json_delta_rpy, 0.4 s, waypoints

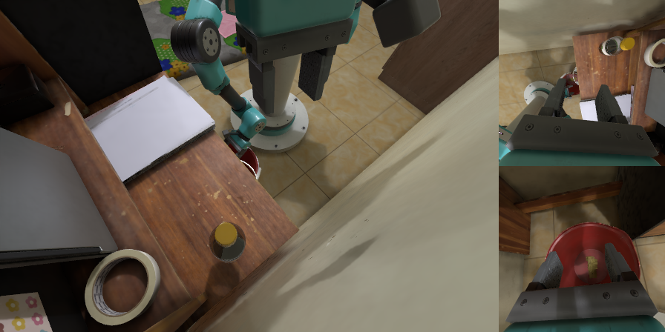R 542 -93 388, 63 -40 -66, -54 -84 0, 70. L 789 88 1086, 23 19 -95, 63 -77 0, 50. Camera 987 93 1280, -42 -8 -90, -30 95 6

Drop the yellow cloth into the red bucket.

{"right": {"position": {"x": -3.4, "y": 2.6, "z": 24.1}, "rotation": {"roll": 0.0, "pitch": 0.0, "yaw": 0.1}}, "left": {"position": {"x": 0.1, "y": -0.1, "z": 0.0}, "rotation": {"roll": 0.0, "pitch": 0.0, "yaw": -0.1}}}
